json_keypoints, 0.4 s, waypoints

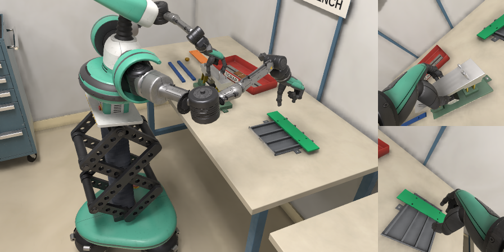R 593 -389 1027, 1 0 -100, 100 -1 1, 34, tips 15 13 125, 15 80 125, 6 44 74, -10 40 66, -21 39 60. L 473 -6 990, 0 0 -100, -100 -1 0, 45, tips 14 -16 124, 24 -76 125, 6 -76 125, -10 -43 56, -22 -42 51. Base. Camera -258 -1314 1750, 34 74 -58, 92 -40 2
{"right": {"points": [592.2, -388.8, 1146.6, 566.3, -388.8, 1026.4, 620.2, -389.1, 1026.9], "thumb": [15.0, 12.9, 124.7], "index": [14.8, 80.0, 125.5], "middle": [6.5, 43.6, 74.0], "ring": [-9.8, 40.1, 66.1], "little": [-21.0, 39.4, 59.6]}, "left": {"points": [472.6, -6.7, 1110.1, 440.3, -6.7, 990.0, 505.7, -6.1, 990.2], "thumb": [14.3, -15.6, 124.4], "index": [24.0, -75.9, 125.3], "middle": [5.8, -76.2, 125.0], "ring": [-10.1, -42.6, 55.8], "little": [-22.0, -41.8, 50.9]}, "base": [0.0, 0.0, 0.000]}

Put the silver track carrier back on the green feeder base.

{"right": {"points": [591.6, -389.1, 1147.1, 565.9, -388.8, 1026.8, 619.5, -389.3, 1027.3], "thumb": [14.3, 13.6, 124.7], "index": [14.8, 80.2, 125.5], "middle": [6.5, 43.7, 73.9], "little": [-20.8, 39.4, 59.7]}, "left": {"points": [471.8, -4.3, 1104.8, 447.1, -4.2, 984.7, 497.7, -3.8, 984.9], "thumb": [19.1, -60.5, 108.1], "index": [21.7, -53.2, 118.8], "middle": [5.5, -54.3, 117.3], "ring": [-9.6, -41.3, 56.9], "little": [-21.3, -40.8, 51.7]}}
